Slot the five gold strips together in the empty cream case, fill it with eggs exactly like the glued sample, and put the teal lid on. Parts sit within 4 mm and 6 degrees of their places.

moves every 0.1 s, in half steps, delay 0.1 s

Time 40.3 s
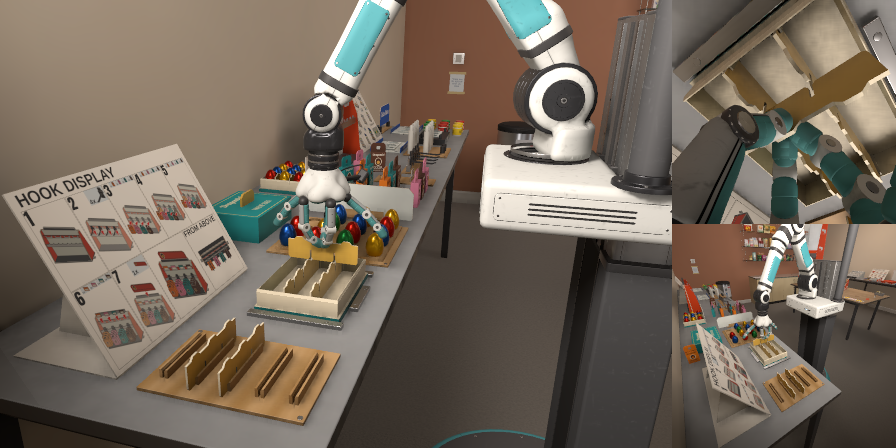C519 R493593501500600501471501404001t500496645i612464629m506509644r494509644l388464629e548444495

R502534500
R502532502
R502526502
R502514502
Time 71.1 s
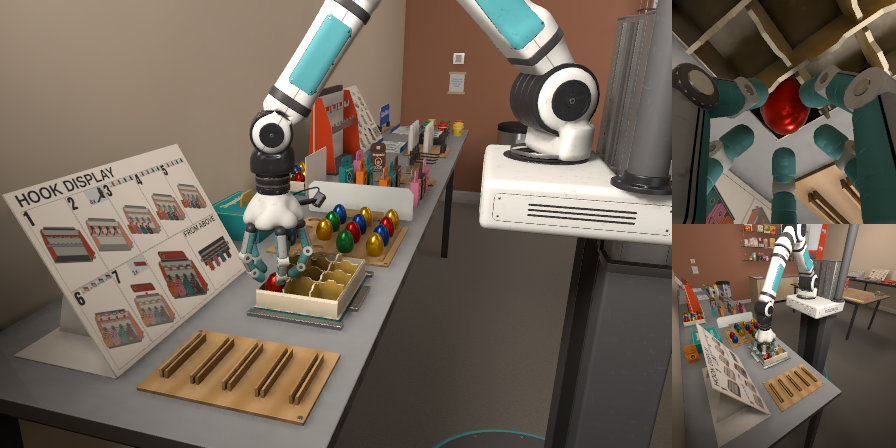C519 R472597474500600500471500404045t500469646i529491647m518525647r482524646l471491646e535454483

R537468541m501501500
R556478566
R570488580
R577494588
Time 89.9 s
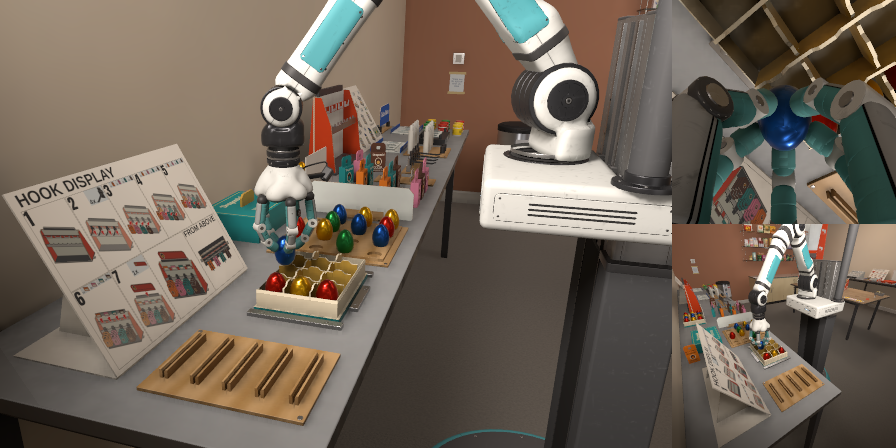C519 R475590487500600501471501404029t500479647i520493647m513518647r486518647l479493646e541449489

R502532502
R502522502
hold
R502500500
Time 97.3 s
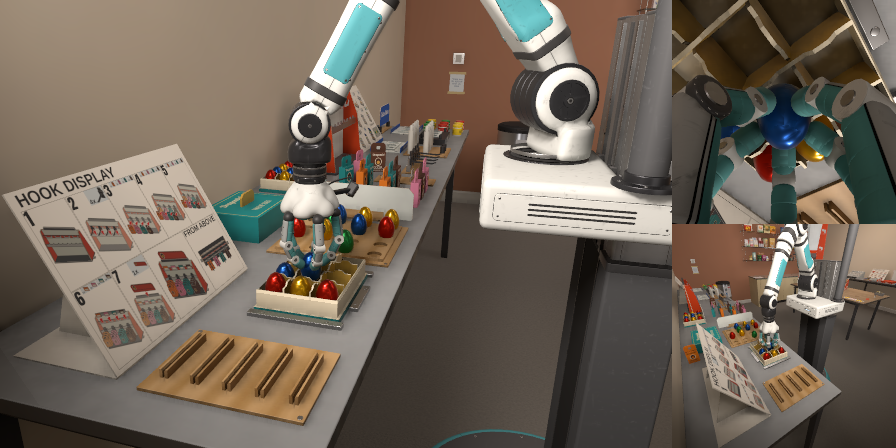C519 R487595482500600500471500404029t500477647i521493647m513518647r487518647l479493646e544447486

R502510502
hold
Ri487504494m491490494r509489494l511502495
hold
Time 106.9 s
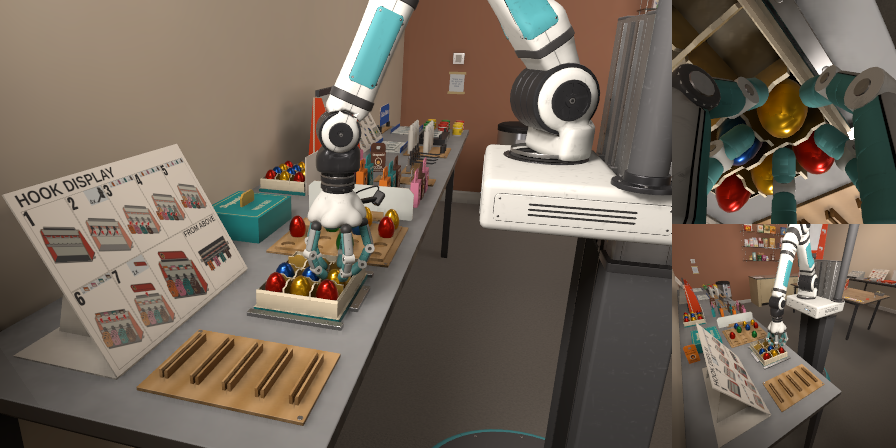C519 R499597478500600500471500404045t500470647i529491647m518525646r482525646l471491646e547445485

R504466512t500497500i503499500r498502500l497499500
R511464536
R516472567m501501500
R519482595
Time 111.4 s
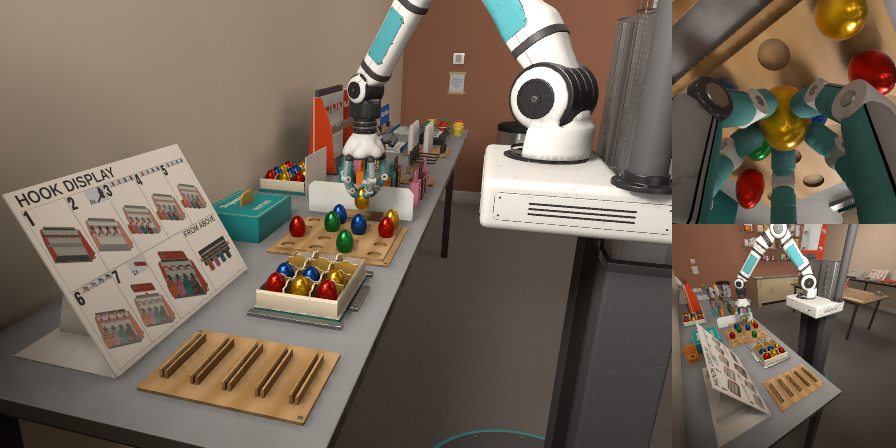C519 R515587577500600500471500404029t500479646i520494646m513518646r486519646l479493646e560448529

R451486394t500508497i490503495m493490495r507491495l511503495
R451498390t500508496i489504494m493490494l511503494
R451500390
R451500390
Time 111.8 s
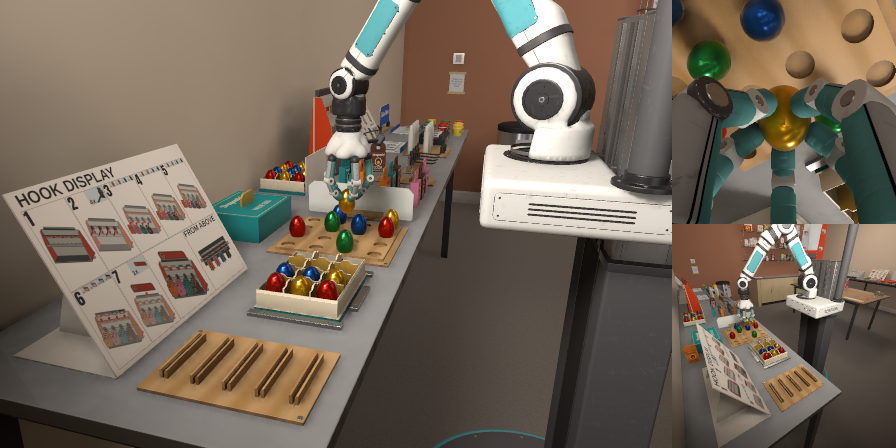C519 R506584557500600501471501404029t500478646i520493646m513518646r486518646l479493646e558443517

R451498392
R451498392
R451498392
R451500392
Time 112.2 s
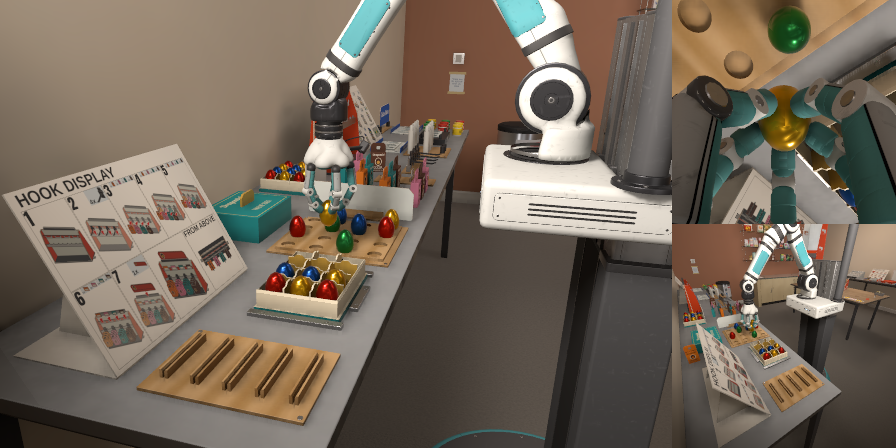C519 R495583533500600501471501404029t500479646i520494646m513518646r486518646l479493646e555442507

R451500394
R455504403
R461510413
R468524431
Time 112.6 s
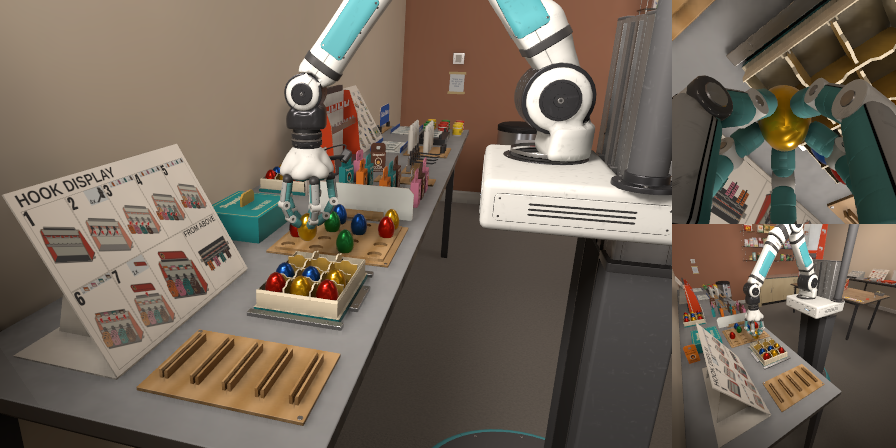C519 R483584507500600501471501404029t500479646i520494646m513518646r486518646l479493646e550444498

R477538451
R489544476
R496542494
R500534502t500507497i491503496m493491495r507492495l509502496
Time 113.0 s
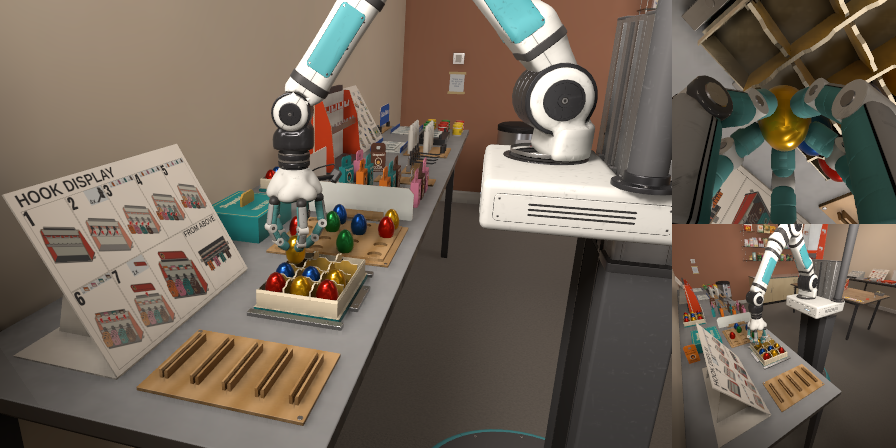C519 R479593498500600501471501404029t500479646i520494646m513518646r486518646l479493646e542449494

R504524502t500506498i493502497m495493497r506494497l507502497
R504510500
Rm494493496
R502498502r505493496
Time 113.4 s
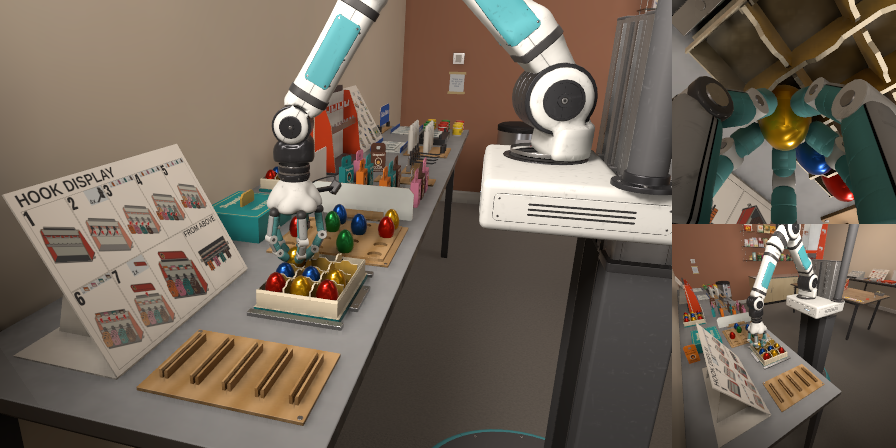C519 R479597498500600500471500404029t500478647i520493647m514519647r486519646l479493646e538451494

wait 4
R502498502
hold
hold
R504498502t500497500i502499500m501502500r499502500l498499500
hold
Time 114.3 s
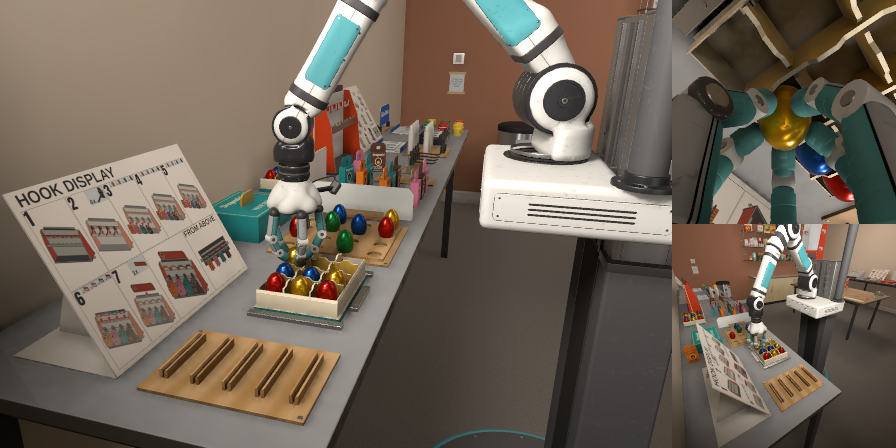C519 R479598498500600500471500404029t500478647i520493647m513519647r486519646l479493646e538452494

R502496502i502499500m501502500r499502500l498499500
Rt500497500i502499500m501502500r499502500l498499500
Rt500497500i502499500m502502500l498499500
Rt500496500i502500500r498502500l498499500
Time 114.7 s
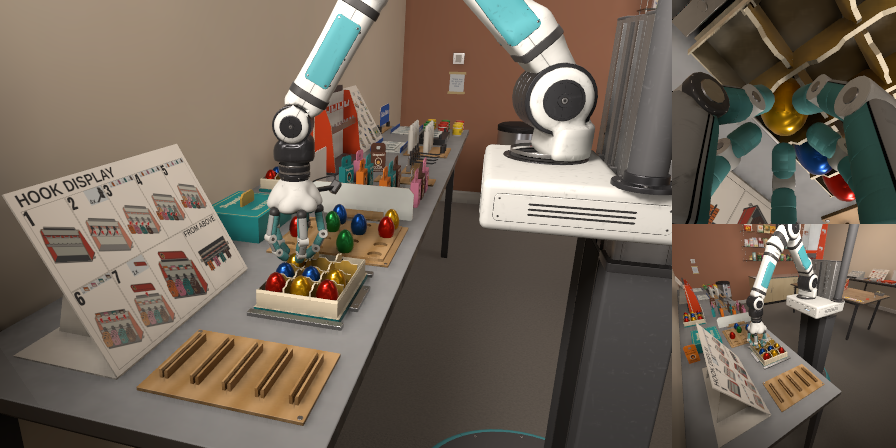C519 R479597498500600500471500404035t500475647i523492647m515521647r485521646l476492646e538451494

Rt500496500i502500500m502502500r498503500l497499500
Ri502500500m502502500l497499500
Ri502499500m502502500l497499500
Ri502499500m501502500
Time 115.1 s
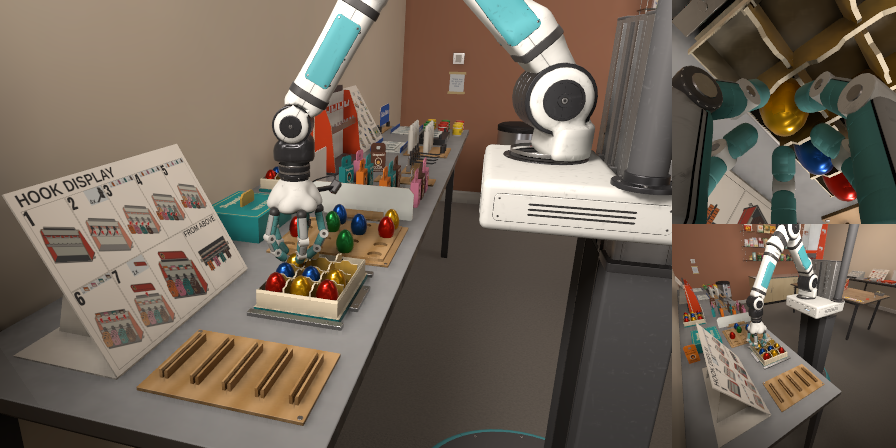C519 R479597498500600500471500404042t500470647i525492647m517523647r483523646l473491646e538451494

Ri503499500
Rl499500500
R502496502t500499500i503499500m501501500r499501500l499500500
R504482502t500497500i504499500m502502500r498503500l497499500
R506468508m502502500
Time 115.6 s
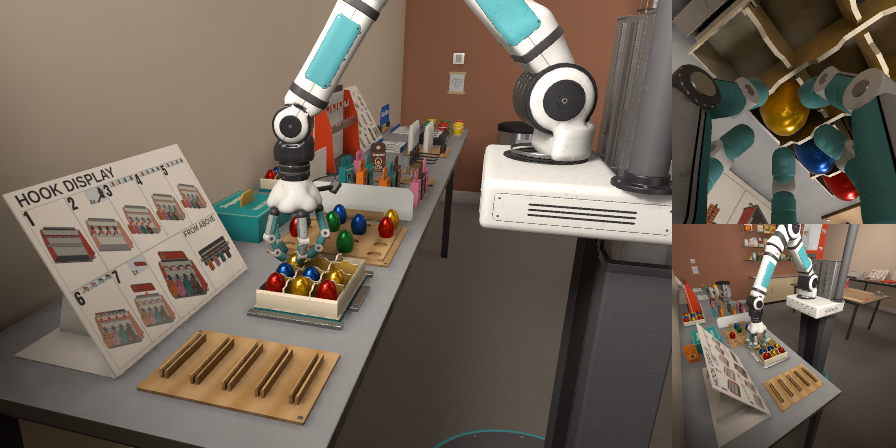C519 R479597498500600500471500404045t500469647i528491647m518525647r482525646l471491646e538451494

R519464533
R532472561
R545482585
R551492602
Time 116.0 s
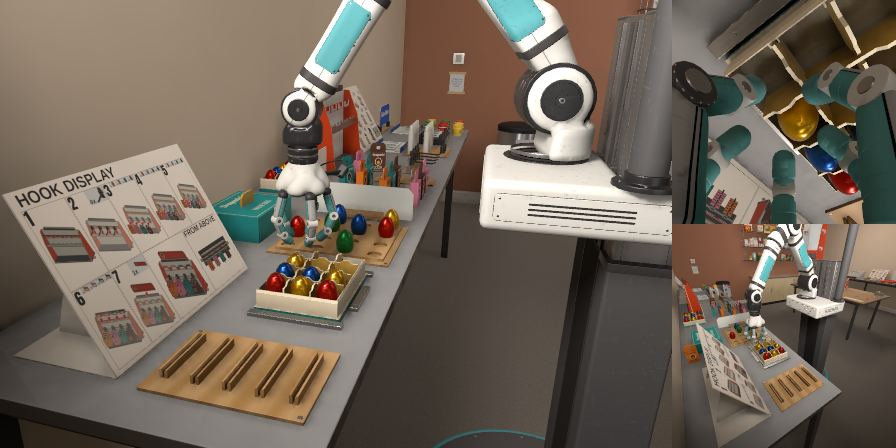C519 R483591505500600500471500404050t500467647i531490647m520527647r480527646l469490646e544447497

R557498610
R559498612
R559498612
R557498612
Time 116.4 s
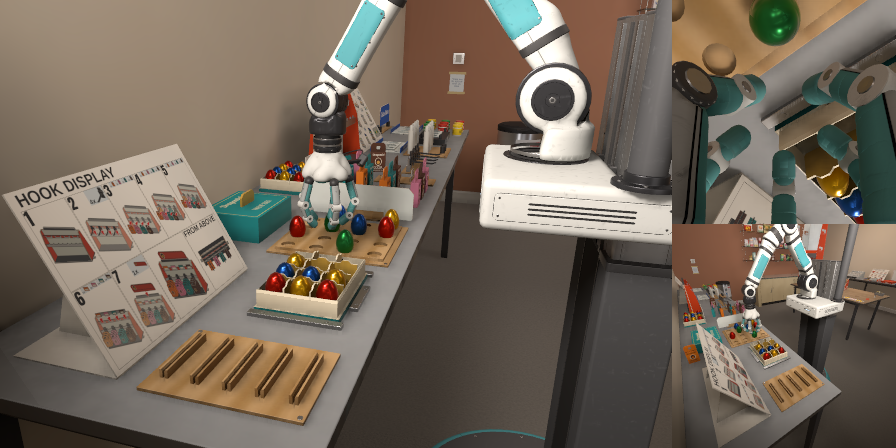C519 R495590532500600499471499404051t500467647i531490647m520527647r480527646l469490646e550445507

R559500614
R557500612
R553502602
R545506589
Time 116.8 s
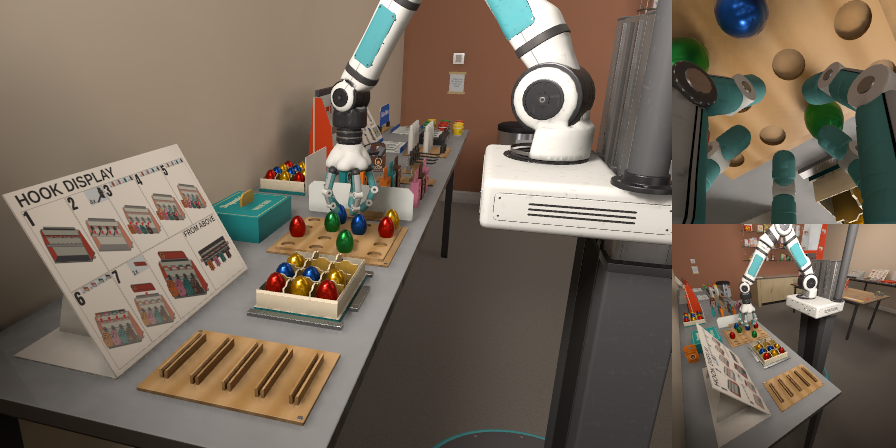C519 R507590556500600499471499404051t500467647i531490647m520527647r480527646l469490646e555445518

R534516565
R523520541
R511512518
hold
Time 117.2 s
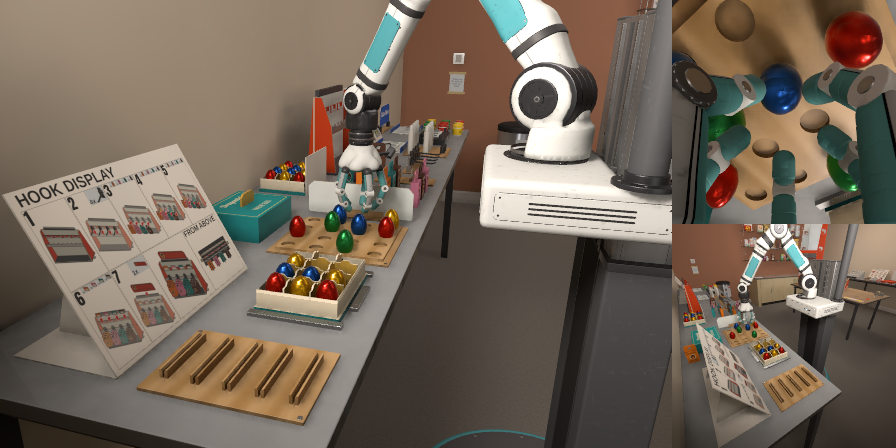C519 R514594569500600499471499404051t500467647i531490647m520527647r480527646l469490646e557448526

hold
hold
hold
R502500500
hold
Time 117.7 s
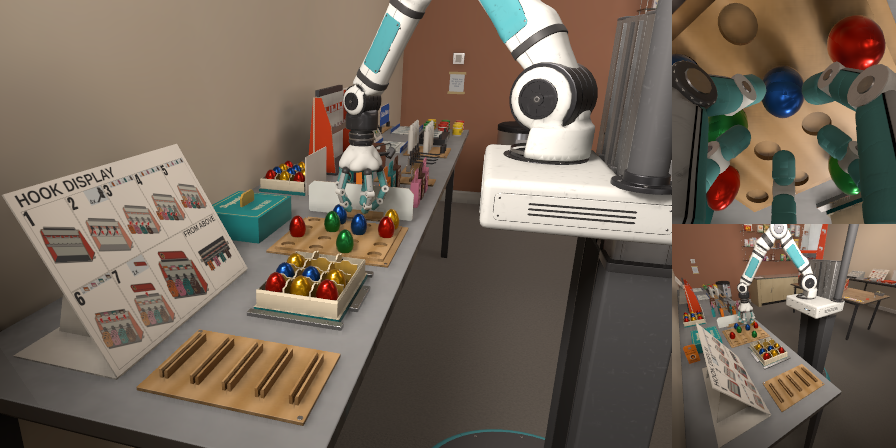C519 R514593569500600500471500404051t500467647i531490647m520527647r480527646l469490646e557449527

R502500498
hold
hold
hold
R500518500t500504500i496501500m498497500r502498500l503501500
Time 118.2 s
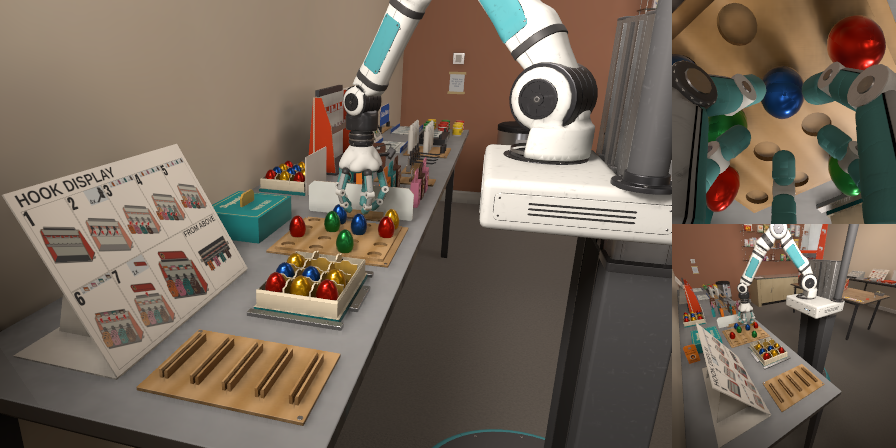C519 R514594569500600500471500404051t500467647i531490647m520527647r480527646l469490646e556449527

R500536500t500506500i495502500m497496500r503496500l504502500
R500540500m497496500l504502500
R502534500t500506500i495502500m497496500r503496500l505501500
R502520500t500506500i495501500m497496500r503496500l505501500
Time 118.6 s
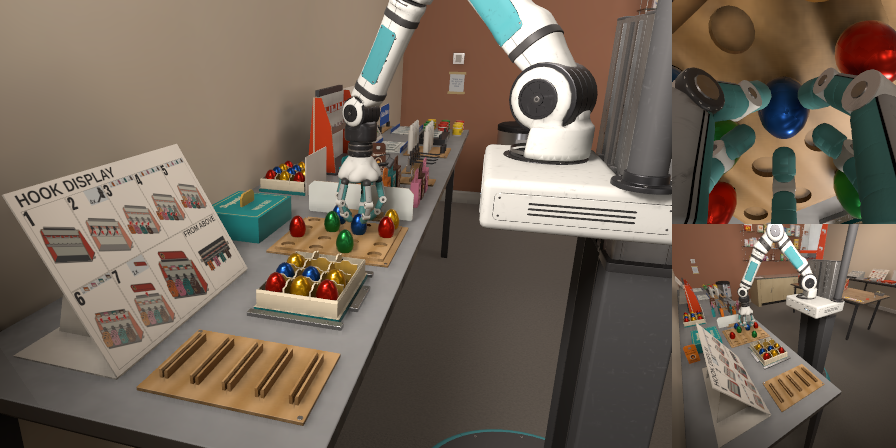C519 R513601569500600500471500404041t500472647i527492647m517523647r483524646l472491646e553452530

Rt500506500i495501500m497496500r503496500l505501500
Rt500506500i495501500m496495500r503496500l505502500
Rt500501500i495502500m499499500r503496500l505502500
Rt500500499i497501500r500500499l505502500
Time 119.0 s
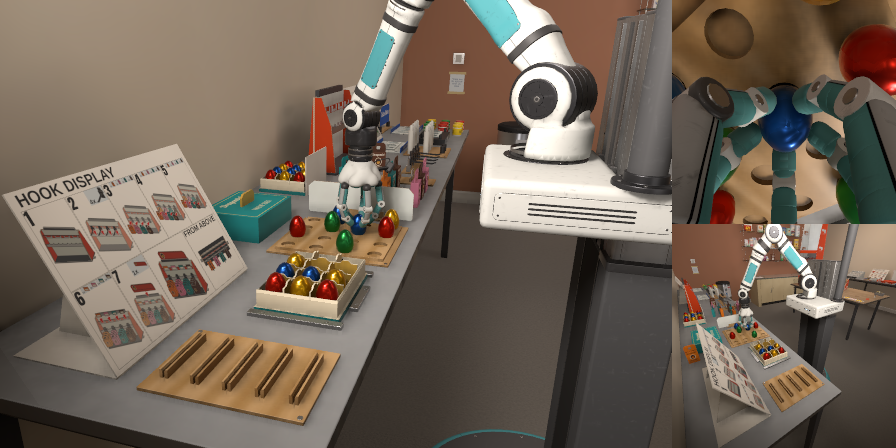C519 R513603569500600500471500404033t500478647i522493647m515520647r485521647l477492647e552454531

Rt500505498i496501498m496495497r503496498l503501498
R502490498t500509496i492503495m493491495r505493496l507502496
R502476498i490503495m493490495r506492496l508503496
R500456496r506492496l508502496
R498438492
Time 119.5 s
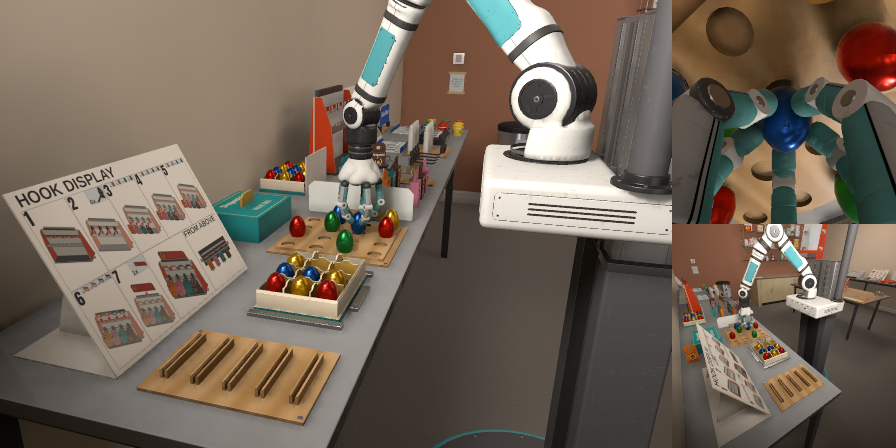C519 R513601569500600500471500404030t500479647i521493647m514520647r485520647l478493647e553452530

R493432472t500508497l509502496
R484436441m493490495
R475452415r506492496
R469474399t500509496i490503495r507491495l510503495
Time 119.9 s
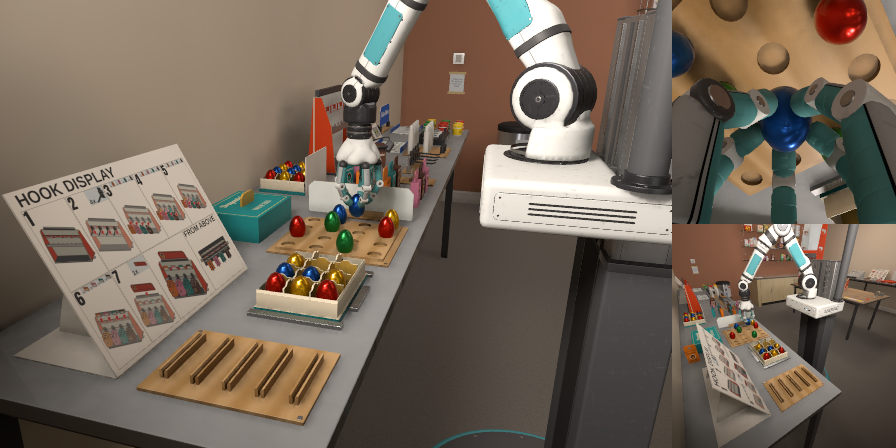C519 R511587562500600500471500404030t500479647i520493647m514519647r486519647l479493646e559444520

R467490391i489504494m492489493r508490494l511503494
R465496389t500510495m491488493l512503494
R465500389
R467500389
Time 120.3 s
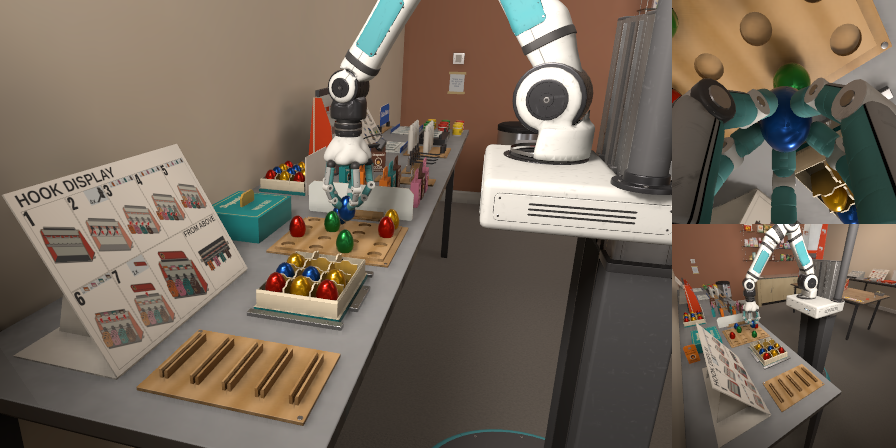C519 R504584539500600501471501404029t500479647i520493646m514519647r486519646l479493646e559441509

R467500389
R467498391
R469502397
R471508407
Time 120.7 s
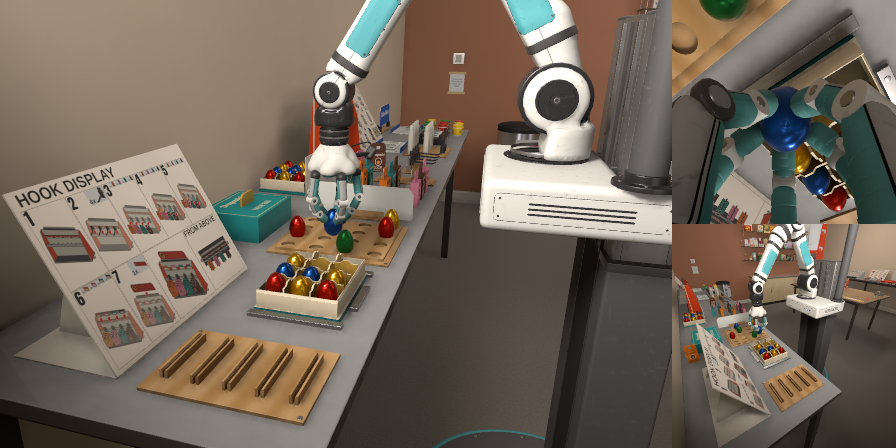C519 R497584514500600501471501404029t500479647i520494646m514519647r486519646l479493646e557440499

R476518423
R482532441
R489542464
R496544486
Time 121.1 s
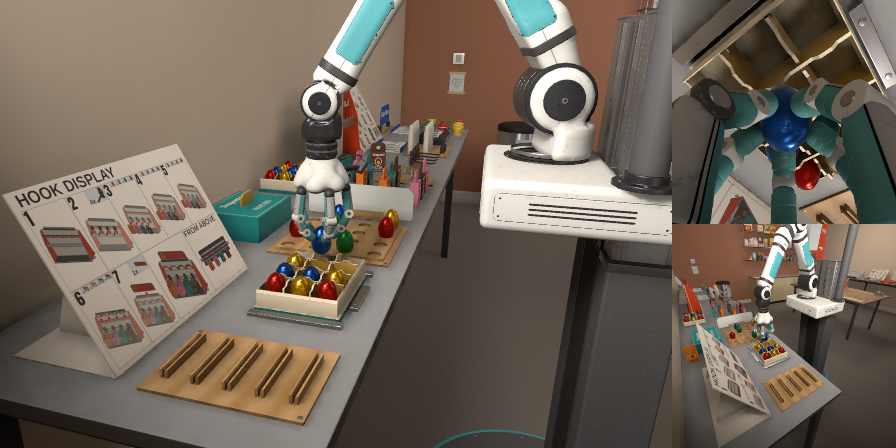C519 R492588496500600501471501404029t500479647i520494646m514519647r486519646l479493646e551443493

R502538498
R502528502
R502516502
hold
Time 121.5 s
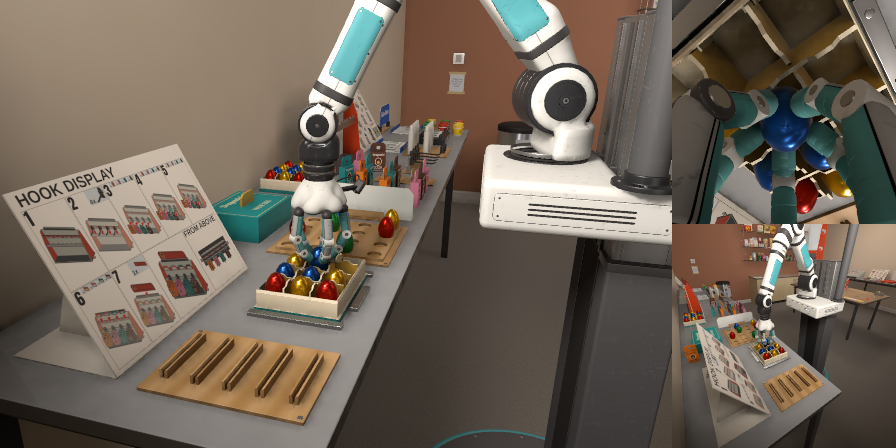C519 R491597494500600500471500404029t500479647i520494646m514519647r486519646l479493646e544447492

hold
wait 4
R502496502
hold
hold
